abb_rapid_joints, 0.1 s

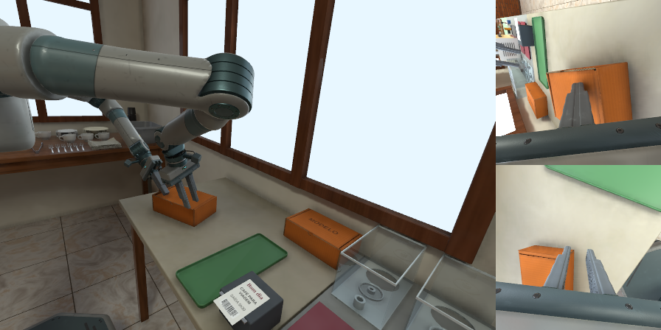R joints 91 47 -124 131 47 -65 -2, 503 -234 154, 31 2 -95, -94 -16 -31, 30. L joints 78 34 -128 99 18 8 141, 533 15 91, 7 -81 -58, -15 57 -81, 0. Torso joints 813. Base. Camera 72 -896 556, 70 64 -31, 69 -72 7
T_ROB_R: MoveAbsJ [91.2,47.4,-124.1,130.7,47.4,-64.6,-2.4], vmax, fine, tool0;
T_ROB_R: g_MoveTo 30.0;
T_ROB_L: MoveAbsJ [78.3,34.0,-128.1,99.4,17.5,8.4,141.4], vmax, fine, tool0;
T_ROB_L: g_MoveTo 0.0;
Set_torso [813.0];
Set_base [0.0,0.0,0.0];

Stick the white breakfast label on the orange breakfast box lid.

T_ROB_R: MoveAbsJ [89.7,57.5,-124.7,132.2,39.2,-63.1,-5.4], vmax, fine, tool0;
T_ROB_L: MoveAbsJ [78.2,33.3,-128.7,98.9,17.8,8.5,141.7], vmax, fine, tool0;
Set_base [0.0,-0.1,0.0];
